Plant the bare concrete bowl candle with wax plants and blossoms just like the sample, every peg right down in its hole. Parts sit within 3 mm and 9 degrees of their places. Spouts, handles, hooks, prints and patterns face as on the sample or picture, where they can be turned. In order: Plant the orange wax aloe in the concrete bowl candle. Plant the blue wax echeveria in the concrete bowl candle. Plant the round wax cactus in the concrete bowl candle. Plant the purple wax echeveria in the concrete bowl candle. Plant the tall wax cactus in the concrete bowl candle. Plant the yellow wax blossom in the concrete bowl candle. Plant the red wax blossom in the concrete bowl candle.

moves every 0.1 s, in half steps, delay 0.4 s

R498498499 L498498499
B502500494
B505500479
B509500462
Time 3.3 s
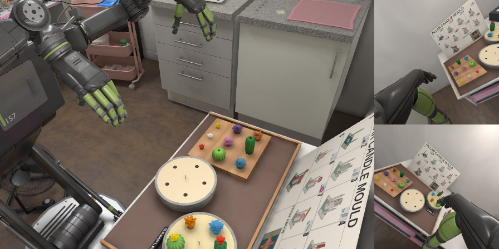C541 R445606389500600500589500454096t515488623i521606624m504606625r487607622l472604602e381574337 L498607477500600500411500546096t515512623i521394624m504394625r487393622l472396602e445606537

B512499451
B513499451
B510500462
B505500480
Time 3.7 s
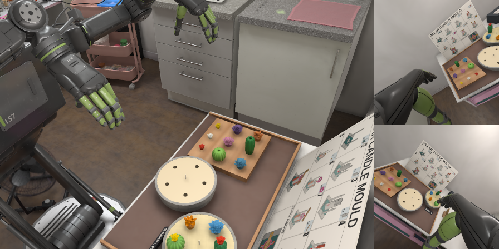C541 R443606383500600499586499448096t515488623i521606624m504606625r487607622l472604602e377574335 L501607468500600500414500552096t515512623i521394624m504394625r487393622l472396602e452606530

L491494509
hold
hold
hold
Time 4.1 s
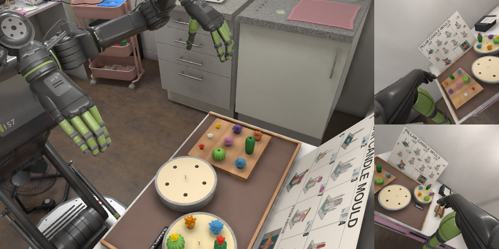C541 R441606369500600500579500439096t515488623i521606624m504606625r487607622l472604602e368574330 L508608446499600501421499561096t515512623i521394624m504394625r487393622l472396602e465606516

R501502493
hold
hold
hold
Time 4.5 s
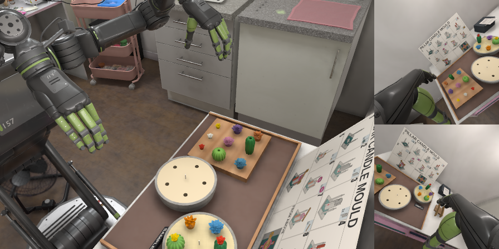C541 R439606371500600499579499439096t515488623i521606624m504606625r487607622l472604602e368574331 L506607448500600500421500561096t515512623i521394624m504394625r487393622l472396602e465606517

hold
hold
hold
Li501500500r500513502l500503502
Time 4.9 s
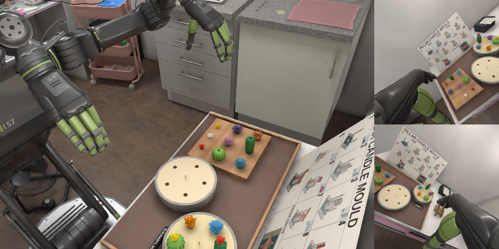C541 R440606370500600500579500439096t515488623i521606624m504606625r487607622l472604602e368574330 L507607448500600500421500561096t515512623i521394624m504394625r487393622l472396602e465606517

Li502500500m501500500r500546492l502524507
Li502500500m502500500r502561468l506556494
Lr503549450l507560465
Lr502520455l504537454
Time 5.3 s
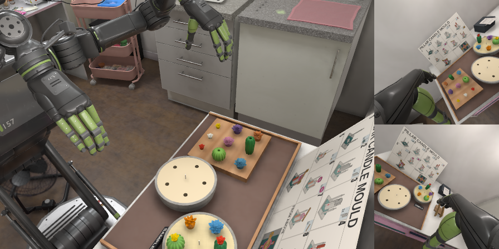C541 R440606370500600500579500439096t515488623i521606624m504606625r487607622l472604602e368574330 L507607448500600500421500561096t515512623i521394624m504394625r487396622l472396603e465606516

Lr501504476l501508467
Ll500499486
L497498499t500498501i501503501m500502500r500500497l501499494
L506500495500502500500t500488501i500515501m500512500l501500497
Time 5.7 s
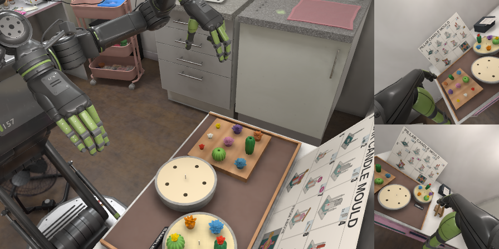C541 R440606370500600500579500439096t515488623i521606624m504606625r487607622l472604602e368574330 L507607448500600500421500561096t515512623i523394624m506394625r490460575l479462575e465606517

L518502491500506500500t500489501
L537518484500510500500t500487500i500511500m500512500
L554538475500512500500t500488500i500510500m500512500
L564558472499512498500t500487500i500511500m500512500
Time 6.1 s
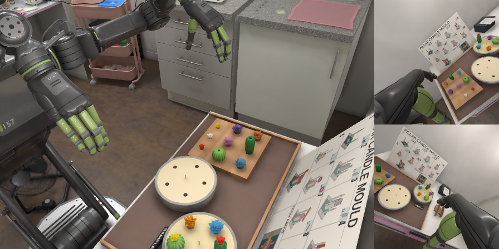C541 R440606370500600500579500439096t515488623i521606624m504606625r487607622l472604602e368574330 L508607447500600500421499562087t515505624i523405626m506401625r490460566l479461560e465606516

L564570472499510498500t500487500i500511500m500512500
L559578475499510498500t500492500i500501500m500503500
L553582476499510498500t500501500i500501500m500501500
L551584477499510498500t500498500i500503500m500503500
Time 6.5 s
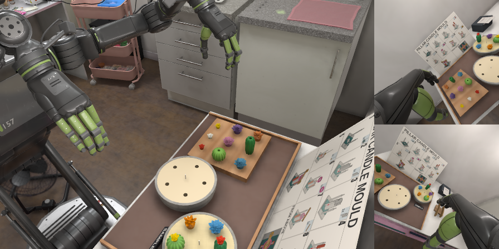C541 R440606370500600500579500439096t515488623i521606624m504606625r487607622l472604602e368574330 L521618442500600501427499568057t515490624i523419626m506416625r490460566l479461560e468609512

L549584477499510498500t501481496i499513498m500512497r500499498l500500498
L547586478499510498500t500499500i500501500m500501500r500499500l500501500e512524474
L546588479499510498500t500502500i501498500m500500501r500500501l500500501e511520472
L541586484499510498500r500500501l500500501e512526467
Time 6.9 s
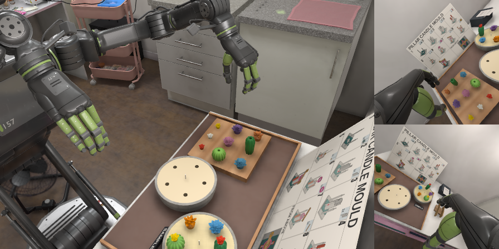C541 R440606370500600500579500439096t515488623i521606624m504606625r487607622l472604602e368574330 L532634437500600501432499573051t515486624i523421626m506419625r490460566l479461560e470614508

L537582484499510498500e511532463
L527564486499508498500e507524470
L514540493499506498500
L505518497499504498500
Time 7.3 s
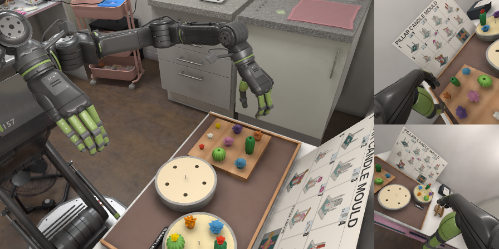C541 R440606370500600500579500439096t515488623i521606624m504606625r487607622l472604602e368574330 L542654433500600500438499579044t515482624i524423625m506423626r490460566l479461560e473620501

hold
L497496499500500500500
hold
L497498499
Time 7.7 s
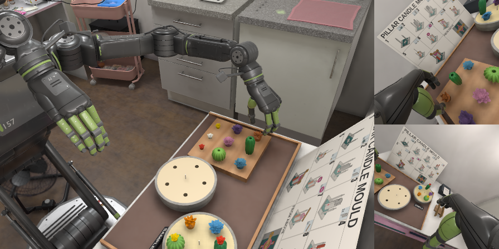C541 R440606370500600500579500439096t515488623i521606624m504606625r487607622l472604602e368574330 L547665431500600500442500582044t515482624i524423625m506423626r490460566l478461560e474623496

L496510500
L494526501
L494532501
L494530501
L496522500
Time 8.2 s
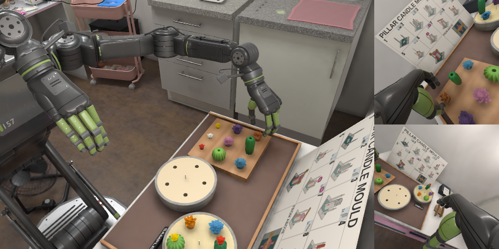C541 R440606370500600500579500439096t515488623i521606624m504606625r487607622l472604602e368574330 L547665431500600500442500582044t515482624i524423625m506423626r490460566l478461560e474624496

L496514500
L497504499
hold
hold
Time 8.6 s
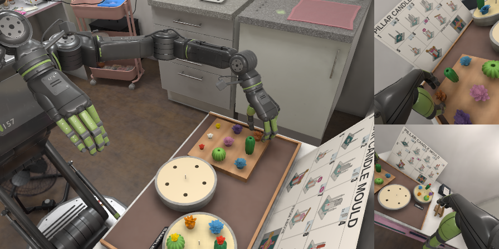C541 R440606370500600500579500439096t515488623i521606624m504606625r487607622l472604602e368574330 L546673431500600500442500582044t515482624i524423625m506423626r490460566l478461560e473627497

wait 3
L496494500
L493494499
hold
hold
Lt500499500i500501500m500502499
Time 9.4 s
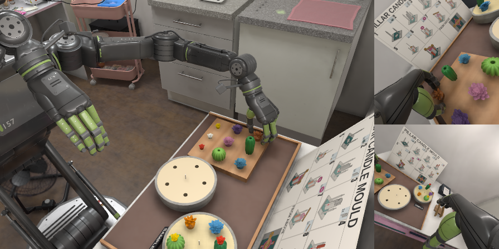C541 R440606370500600500579500439096t515488623i521606624m504606625r487607622l472604602e368574330 L546674431500600500442500582044t515482624i524423625m506423626r490460566l478461560e473627497

Lt500495500i500505500m500506499
hold
Li500505500m500504500
Lt500497500i500505500m500504500
Li500505500m500504500
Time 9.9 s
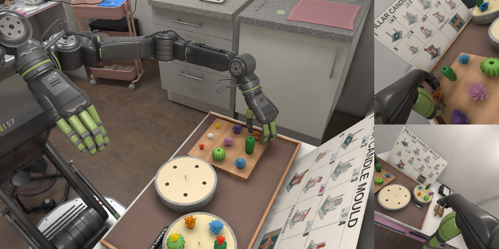C541 R440606370500600500579500439096t515488623i521606624m504606625r487607622l472604602e368574330 L546673431500600500442500582041t515481624i524425625m506426625r490460566l478461560e473627497

Lt500497500i500505500m501504500
Lt500497500i500505500m501504500
Lt499502500i500505500m500499500
Li500505500
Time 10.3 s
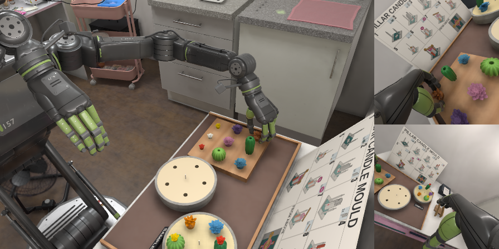C541 R440606370500600500579500439096t515488623i521606624m504606625r487607622l472604602e368574330 L546673431500600500442500582030t515477624i524432625m506432625r490460566l478461560e473627497

Lt500495499i499502499m500503499
Lt501488498i499504498m500506498r500500497l501500497
Lt501489499m500505499
L498492501t501492499r500500497
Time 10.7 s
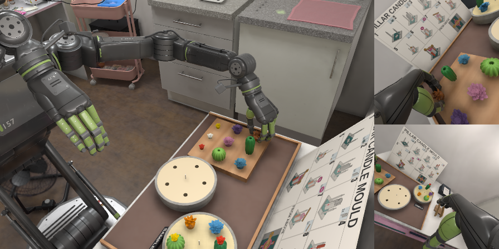C541 R440606370500600500579500439096t515488623i521606624m504606625r487607622l472604602e368574330 L546673431500600500442500582029t515478624i524436626m506432625r490460566l478461560e473627497

L498484501t500491498i499505499m500505499r500500497l501499497
L497476499t501489497
L497468499i499506498m500506498r500500497
L491456496t501488497i499507498m499507497r500500497l500500498
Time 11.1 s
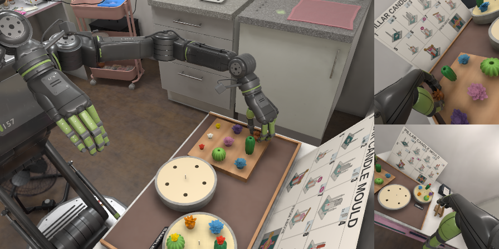C541 R440606370500600500579500439096t515488623i521606624m504606625r487607622l472604602e368574330 L546673431500600500442500582025t515475624i524436625m506434625r490460563l479461557e473627497

L483442493l500500498
L460438482t501487497r500499497l500500498
L433444469m500507498l500499498
L415458460t501485497i499507498
